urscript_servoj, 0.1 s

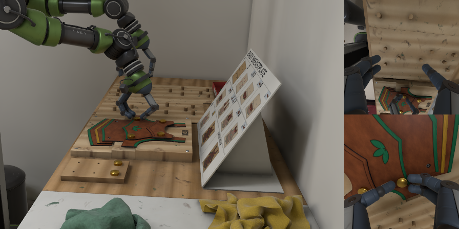R joints -33 -3 80 -39 -61 -106, 432 -67 12, -1 0 -100, -90 45 1, 23, tips 0 -21 129, 12 19 131, -12 19 131. L joints -10 -16 108 -4 -52 -173, 419 166 104, -1 -1 -100, 100 -8 -1, 89, tips 0 53 145, 12 -52 147, -12 -53 146. Torso joints 832. Base. Camera 465 -1261 453, 6 94 -33, 100 -5 4
servoj([-0.5711, -0.0493, 1.3951, -0.6812, -1.0650, -1.8573]) # right
rq_move(209) # right
set_thumb([0.000, -0.021, 0.129]) # right
set_index([0.012, 0.019, 0.131]) # right
set_middle([-0.012, 0.019, 0.131]) # right
servoj([-0.1771, -0.2872, 1.8871, -0.0735, -0.9124, -3.0154]) # left
rq_move(75) # left
set_thumb([0.000, 0.053, 0.145]) # left
set_index([0.012, -0.052, 0.147]) # left
set_middle([-0.012, -0.053, 0.146]) # left
set_torso([0.832])
set_base([0.000, 0.000, 0.0000])

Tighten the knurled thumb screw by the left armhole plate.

servoj([-0.4938, -0.1144, 1.4521, -0.4324, -0.7410, -2.4527]) # right
rq_move(208) # right
set_thumb([0.000, -0.020, 0.129]) # right
set_index([0.012, 0.020, 0.131]) # right
set_middle([-0.012, 0.020, 0.131]) # right
servoj([-0.1769, -0.2860, 1.8856, -0.0736, -0.9124, -3.0157]) # left
set_index([0.012, -0.053, 0.147]) # left
set_middle([-0.012, -0.052, 0.147]) # left
set_base([0.000, 0.000, 0.0001])
